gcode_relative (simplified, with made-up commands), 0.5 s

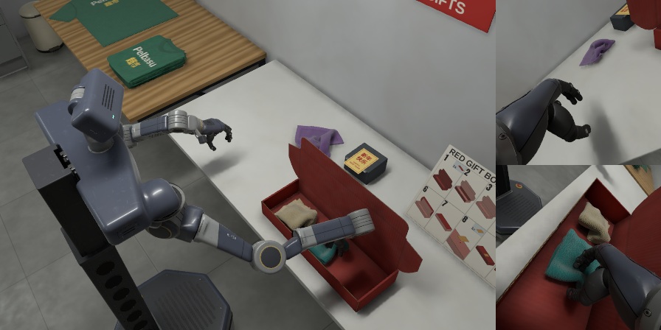R 539 -410 33, 0 -17 -99, 0 99 -17, 42, tips 15 16 125, 24 72 126, 6 74 125, -10 40 62, -22 40 56. L 468 158 140, 15 0 -99, -99 0 -15, 50, tips 15 -14 124, 24 -79 125, 6 -79 125, -10 -40 66, -22 -40 59. Base. Camera -96 -964 1382, 35 58 -74, 81 -58 -7

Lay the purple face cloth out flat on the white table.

T1 G91 G1 X-1.9 Y9.6 Z72.4 A0.4 B-0.4 C-3.0 S51.3
T1 M100 (thumb) -0.4 3.5 0.8
T1 M100 (index) 0.7 0.6 -0.2
T1 M100 (middle) -0.1 -1.9 0.6
T1 M100 (ring) 0.0 -0.6 2.2
T1 M100 (little) 0.4 -0.3 1.8
T2 G91 G1 X-8.0 Y-44.4 Z-1.3 A0.2 B-1.5 C0.1 S50.5
